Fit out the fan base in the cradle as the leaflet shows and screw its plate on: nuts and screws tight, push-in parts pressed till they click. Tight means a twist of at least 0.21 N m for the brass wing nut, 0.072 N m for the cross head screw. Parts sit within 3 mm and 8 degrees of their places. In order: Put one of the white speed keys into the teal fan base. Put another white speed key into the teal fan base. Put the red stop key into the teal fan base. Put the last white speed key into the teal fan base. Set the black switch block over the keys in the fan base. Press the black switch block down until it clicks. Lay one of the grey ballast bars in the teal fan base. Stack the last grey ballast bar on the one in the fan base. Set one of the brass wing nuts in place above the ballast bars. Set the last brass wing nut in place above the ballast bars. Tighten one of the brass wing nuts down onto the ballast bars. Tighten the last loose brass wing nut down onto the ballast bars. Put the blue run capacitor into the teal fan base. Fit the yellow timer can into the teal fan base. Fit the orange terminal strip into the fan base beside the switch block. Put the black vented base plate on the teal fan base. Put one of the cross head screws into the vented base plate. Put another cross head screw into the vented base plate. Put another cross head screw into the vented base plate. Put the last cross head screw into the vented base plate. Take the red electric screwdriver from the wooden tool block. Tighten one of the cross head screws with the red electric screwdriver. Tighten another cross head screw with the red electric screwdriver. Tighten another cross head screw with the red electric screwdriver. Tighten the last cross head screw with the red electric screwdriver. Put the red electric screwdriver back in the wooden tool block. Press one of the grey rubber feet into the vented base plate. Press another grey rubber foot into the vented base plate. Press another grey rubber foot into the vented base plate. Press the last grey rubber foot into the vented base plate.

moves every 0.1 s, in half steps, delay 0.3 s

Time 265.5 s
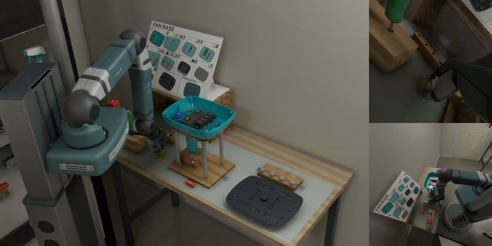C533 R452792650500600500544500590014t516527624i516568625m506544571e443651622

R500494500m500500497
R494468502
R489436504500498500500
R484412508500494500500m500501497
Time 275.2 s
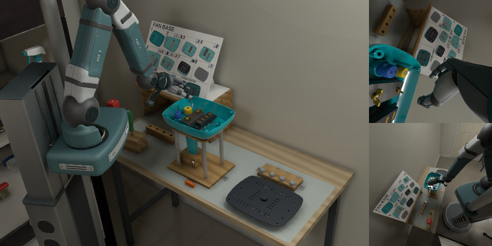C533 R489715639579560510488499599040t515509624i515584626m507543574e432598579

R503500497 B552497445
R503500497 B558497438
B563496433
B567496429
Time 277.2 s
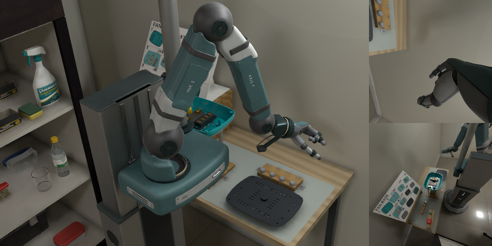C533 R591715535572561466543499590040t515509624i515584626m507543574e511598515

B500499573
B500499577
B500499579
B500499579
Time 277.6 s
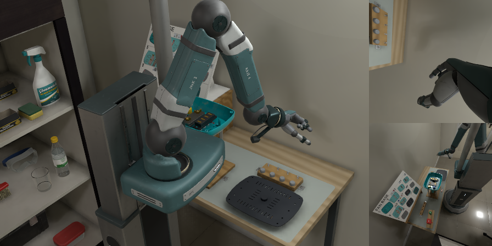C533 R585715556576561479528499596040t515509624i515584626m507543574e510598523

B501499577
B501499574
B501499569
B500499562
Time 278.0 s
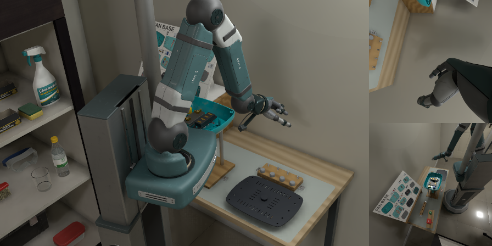C533 R572715584579561497505499600040t515509624i515584626m507543574e506598534

B500499553
B501499542
R502500499 B501499531
B501499521
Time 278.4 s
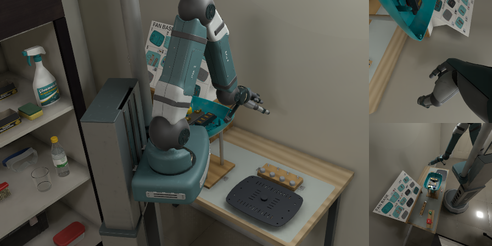C533 R553715607578561515482499598040t515509624i515584626m507543574e499598544

hold
R501498497
hold
hold
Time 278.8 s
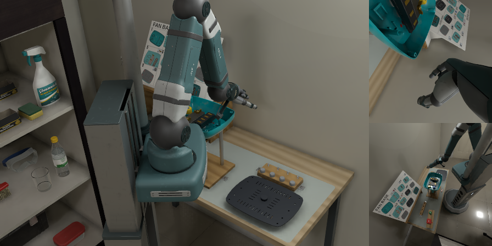C533 R546715614576561521474499597040t515509624i515584626m507543574e498598546

hold
B500500500
B500500503
B500500509
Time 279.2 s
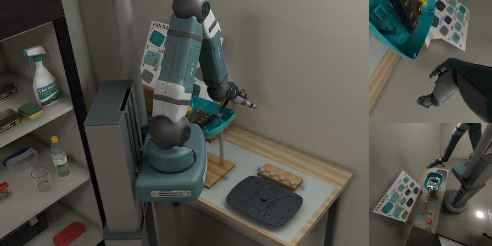C533 R546715614576561521474499597040t515509624i515584626m507543574e498598546

B500500516
B500500522
B500500528
R500500500 B500500534
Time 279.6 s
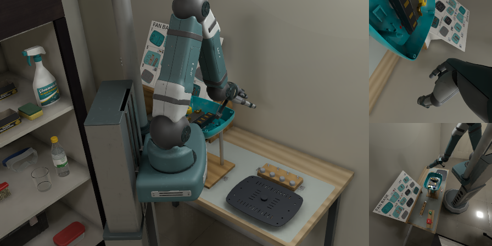C533 R545715615576561522473499596040t515509624i515584626m507543574e497598547

B500500540
R498500501 B500500545
B500500551
B501500556
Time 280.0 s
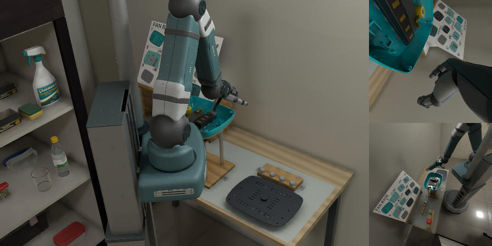C533 R536715621574561528466499594040t515509624i515584626m507543574e494598549

B501500561
B501500565
B500500569
B500500573
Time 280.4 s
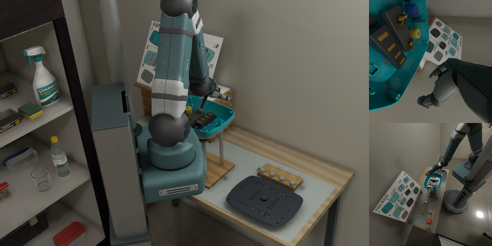C533 R519715631569561538452499588040t515509624i515584626m507543574e489598554

R498498501 B501500576
B501500579
R500500500 B501500582
B501500584
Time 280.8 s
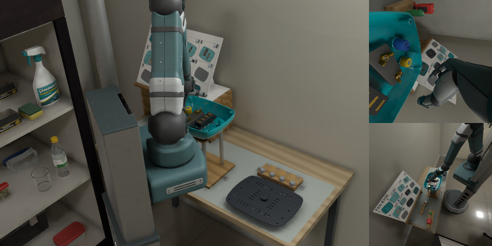C533 R494715640560561552435499576040t515509624i515584626m507543574e480598558

B501500585
B501500587
B501500587
B500500587
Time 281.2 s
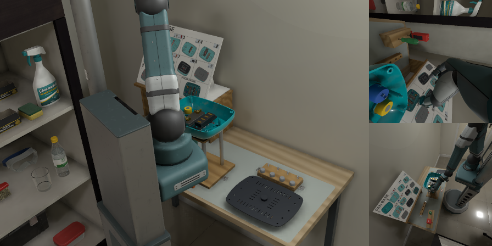C533 R463715644546561564419499558040t515509624i515584626m507543574e469598561

B500499587
B501499586
B501499584
B501499583
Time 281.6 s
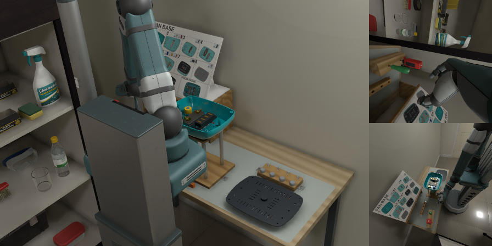C533 R430715640528561574407499536040t515509624i515584626m507543574e456598561

B501499581
B501499578
B501499575
B501499572
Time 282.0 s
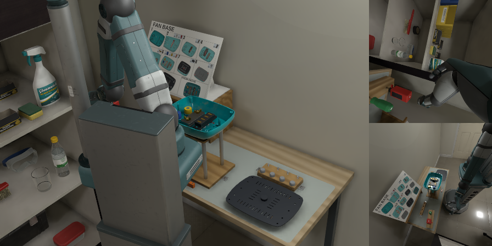C533 R399715628509561579401499511040t515509624i515584626m507543574e444598558

B501499568
B501499563
B501499558
B500499553
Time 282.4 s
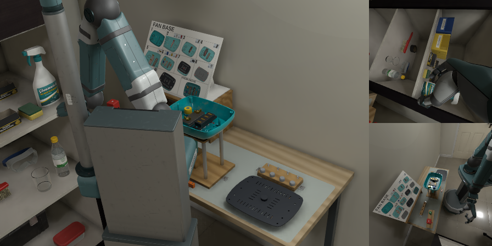C533 R375715611491561579401499489040t515509624i515584626m507543574e435598553

B500499548
R502500499 B501499542
B501499537
B501499532
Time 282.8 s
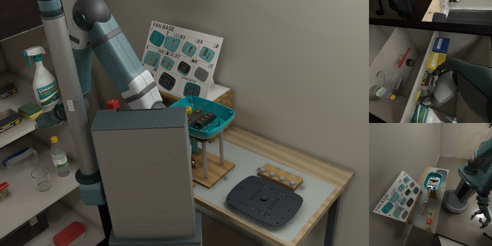C533 R359715594477561576404499471040t515509624i515584626m507543574e428598548

B501499525
R500498500 B501499519
B500499513
R501500502 B500499506
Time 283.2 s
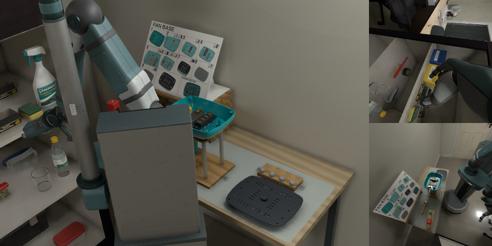C533 R351715582469561573408499461040t515509624i515584626m507543574e424598544

B497499505
B490499512
B480499522
B470498529
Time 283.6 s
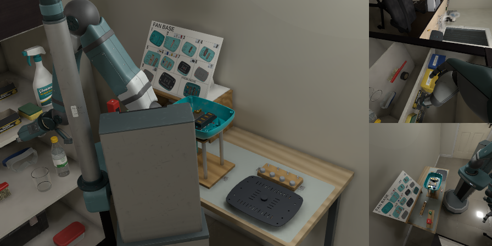C533 R348715577466561571410499457040t515509624i515584626m507543574e423598542

B461498536
B454498544
R501498497 B448498552
B443498560
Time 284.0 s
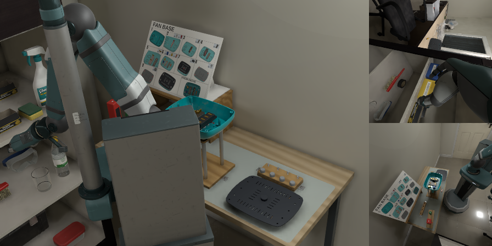C533 R344715559459561568414499449040t515509624i515584626m507543574e422598531

B439497566
B437497571
R501500497 B437497571
B439498570
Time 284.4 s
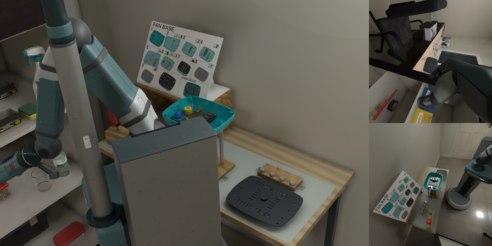C533 R343715516448561560424499435040t515509624i515584626m507543574e425598502

B443498568
B447498565
B453499558
R501500502 B460499549
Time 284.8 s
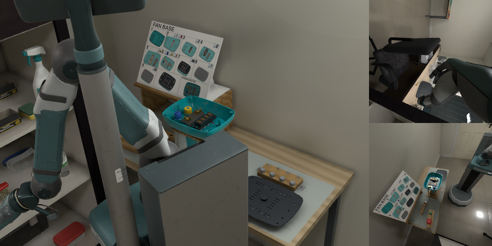C533 R354715457435561545443499418040t515509624i515584626m507543574e438598461

R500500504 B468500541
B477500529
B487501517
hold
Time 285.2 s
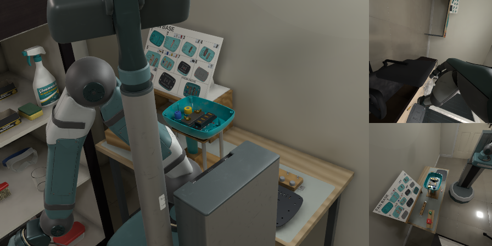C533 R368715424429561534456499410040t515509624i515584626m507543574e448598444

R497500503
hold
hold
hold
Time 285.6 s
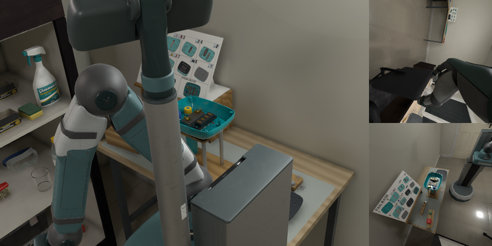C533 R374715413427561531461499408040t515509624i515584626m507543574e453598437

hold
hold
hold
R489474521500506500500 B500500500
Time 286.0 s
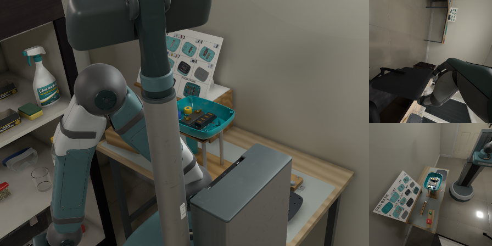C533 R374714413427561531461499408040t515509624i515584626m507543574e453598437

R478450547501512497500
R479444573500518496500
R486450591501522497500
R493460602501524497500
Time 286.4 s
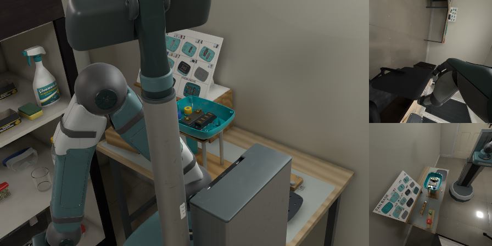C533 R373713414427561532460499409040t515509624i515584626m507543574e455597438

R500470610499526498500
R506478614500528500500
R510482614500528500500
R513488615502528499500
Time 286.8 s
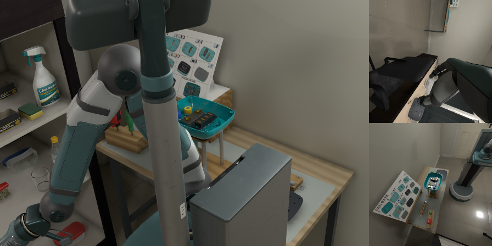C533 R370702432434563542447501415040t515509624i515584626m507543574e465592445

R514490617502528499500
R516492618500528500500
R518494617500530500500
R522498616500530500500
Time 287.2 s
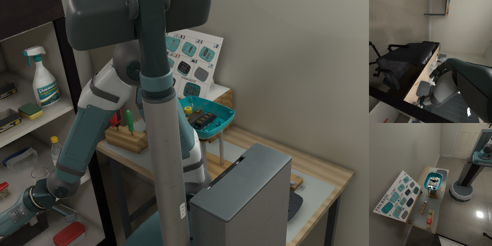C533 R372698455444563553431500427040t515509624i515584626m507543574e471591450

R524500617500530500500
R526502616500530500500
R530504615502528499500
R536508613502528499500
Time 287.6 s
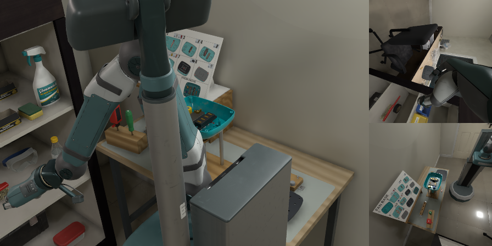C533 R376697478456564563418500443040t515509624i515584626m507543574e474590454

R540510613500528500500
R543514610500528500500
R547518608500528500500
R553522604500528500500
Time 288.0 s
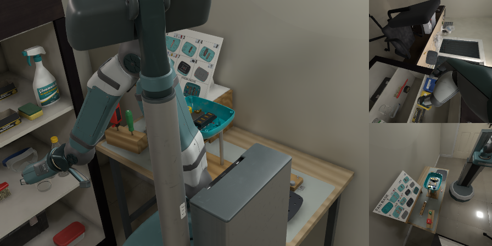C533 R382698501470564571408500460040t515509624i515584626m507543574e473591458

R558526600500528500500
R563532596500526500500
R568536591500526500500
R572538586500526500500
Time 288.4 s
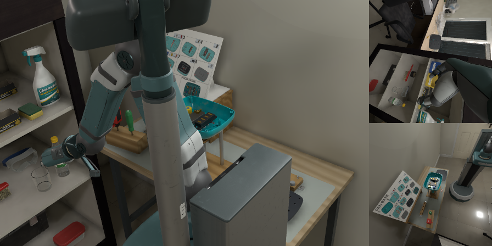C533 R392701523484564575402500480040t515509624i515584626m507543574e470592464

R574542580500526500500
R577546577502524499500
R579550574502524499500
R577554571500524500500
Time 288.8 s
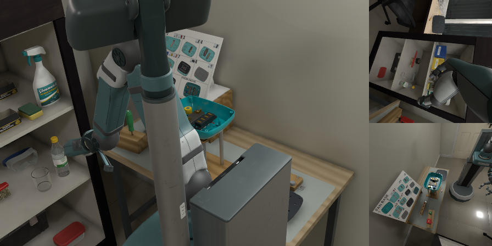C533 R405708541499565576400500498040t515509624i515584626m507543574e467595473

R576556569500524500500
R576558567500524500500
R577562564500522500500
R577566560499522498500
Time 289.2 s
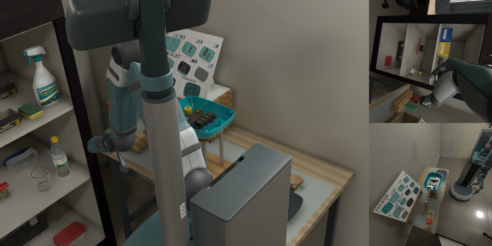C533 R421718556512565575401499516040t515509624i515584626m507543574e464601486

R576568558497520499500
R573570555498520501500
R574574551500520500500
R572578547500518500500
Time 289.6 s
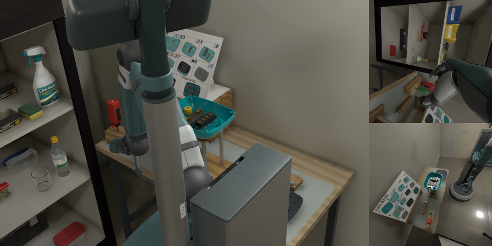C533 R437731570524566572405500531040t515509624i515584626m507543574e465610501

R571578545498518501500
R572580541498518501500
R571582539500516500500
R570584535500516500500
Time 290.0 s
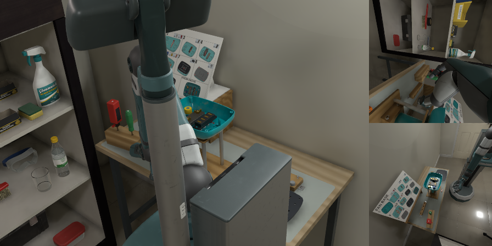C533 R452746580533566567410500544040t515509624i515584626m507543574e468623515

R568584531500516500500
R566586526500514500500
R564588520500514500500
R558582516500512500500
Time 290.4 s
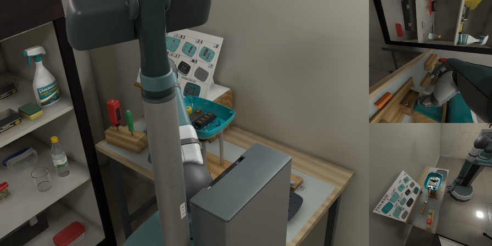C533 R467763589541567562417500555040t515509624i515584626m507543574e474639527

R547568510500510500500
R527540504
hold
hold
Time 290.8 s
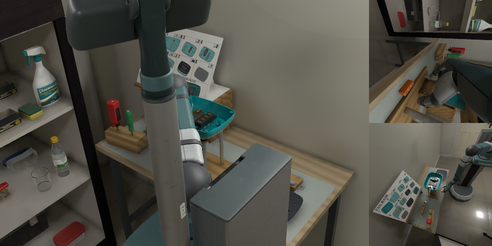C533 R480781594547567557423500563040t515509624i515584626m507543574e481656534

hold
hold
hold
R501500502
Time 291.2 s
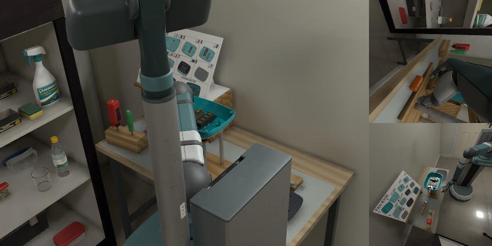C533 R484787594548567556424500565040t515509624i515584626m507543574e483661535

hold
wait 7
R499514498502498499500
R499528496
R499532496502498499500
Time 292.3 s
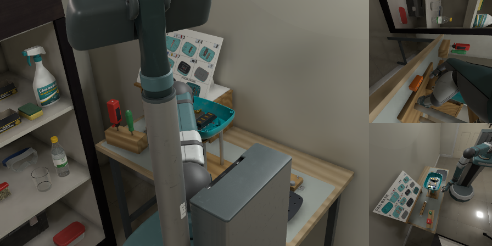C533 R484787594548567556424500565040t515509624i515584626m507543574e483661535

R499528498
R499520498
R500512500
hold
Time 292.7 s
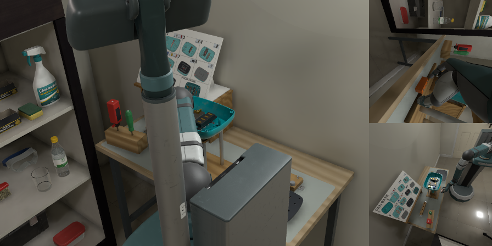C533 R483792594548566557424500565040t515509624i515584626m507543574e483666535

R500502500500500500500
hold
hold
Rt501507500i500496500
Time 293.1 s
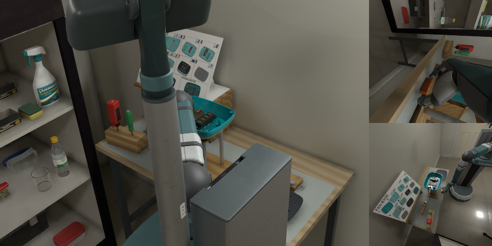C533 R483794594548566557424500565040t515509624i515584626m507543574e483669536

hold
Rt500506500i499496500
Rt500504500i500495500
Rt500503500i500495500
Rt500503500i500495500
Rt500503500i500494500
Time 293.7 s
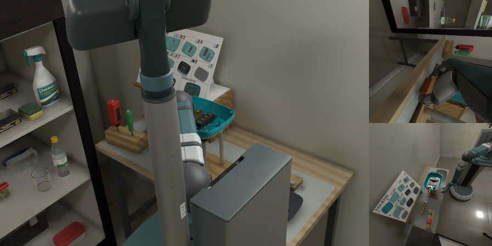C533 R483794594548566557424500565032t515515624i515580626m507543574e483669535

Rt500504500i500494500
Rt500501500i500497500
Ri500498499m500500499
Rm500500498
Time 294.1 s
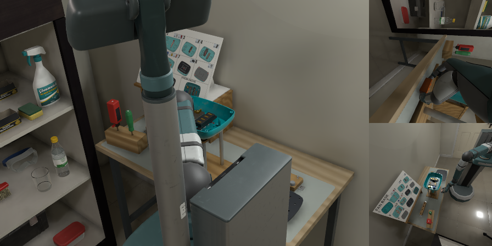C533 R483794594548566557424500565026t515518624i515574626m507543574e483669535

hold
Rm500500498
hold
hold
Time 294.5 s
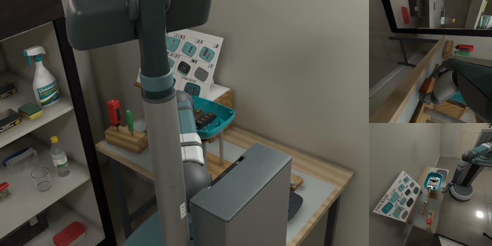C533 R483794594548566557424500565027t515517625i515574625m507543573e483669535

R500498500493504505500
R500496500487508510500
R500496500485510512500
R499496503484512515500
R499498503485514517500
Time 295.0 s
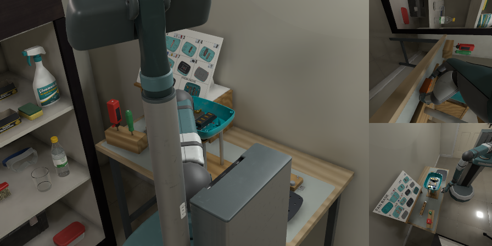C533 R483794594548569554425500566027t515517625i515574625m507543572e483668535

R499496503485514517500
R498496501487514516500
R500498500487516516500
R501498502487516516500
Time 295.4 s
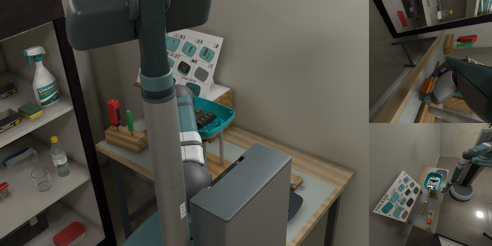C533 R483794594544579542431500573027t515517625i515574625m507543572e483664535

R499498503487516516500
R499498503489518515500
R500498500491518514500
R500498500491518514500
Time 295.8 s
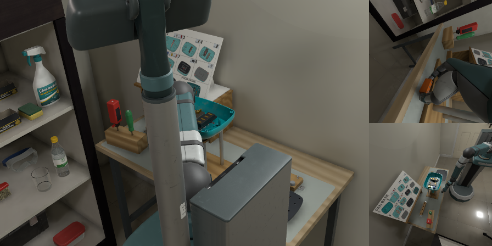C533 R483794593539588529440500580027t515517625i515574625m507543572e484661535

R500498500491518516500
R501498502493520516500
R501498502493520516500
R501500502493520516500
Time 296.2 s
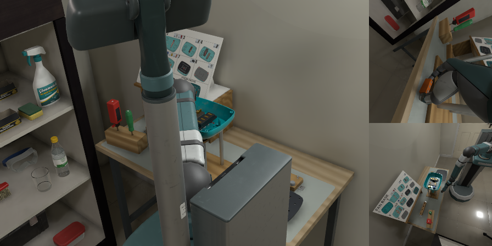C533 R483794593532593518451500587027t515517625i515574625m507543572e485659535

R501500502493520516500
R502500499495520515500
R502500499495520515500
R502500499495520515500
